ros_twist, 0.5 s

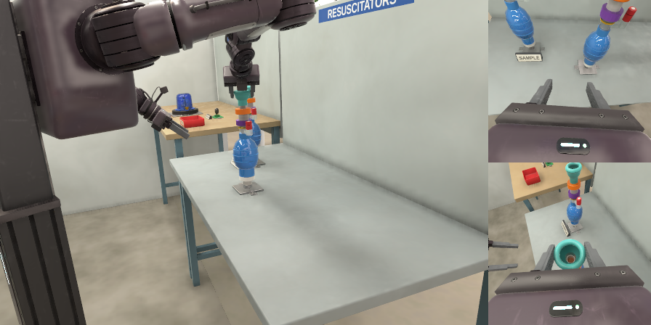R 587 59 1062, 51 57 -64, 75 -66 0, 56. L 457 234 928, 66 -40 -64, -52 -86 1, 67. Base. Camera -222 -836 1172, 64 72 -28, 73 -68 -6

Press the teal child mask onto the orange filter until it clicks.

right_twist: {linear: {x: -0.003, y: -0.001, z: -0.020}, angular: {x: 0.00, y: 0.00, z: 0.00}}
right_gripper: {position: 0.047}
left_twist: {linear: {x: 0.000, y: -0.001, z: 0.000}, angular: {x: 0.00, y: 0.00, z: 0.00}}
left_gripper: {position: 0.067}
cmd_vel: {linear: {x: 0.000, y: 0.000}, angular: {z: 0.000}}
